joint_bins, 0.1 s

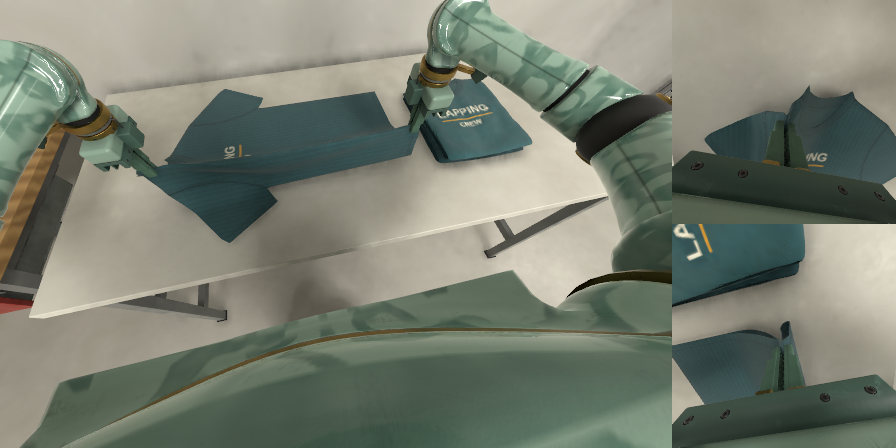R joints 75 47 -63 88 110 -117 -15, 555 -309 122, 7 0 -100, -100 1 -7, 3. L joints 66 43 -48 87 108 -128 -13, 557 316 121, 7 1 -100, 100 0 7, 4. Torso joints 300. Base. Camera 142 -14 515, 43 -10 -90, -22 -97 0

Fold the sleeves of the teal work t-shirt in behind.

132 131 128 134 130 126 132 3 131 132 128 134 131 127 132 5 128 128 128 128
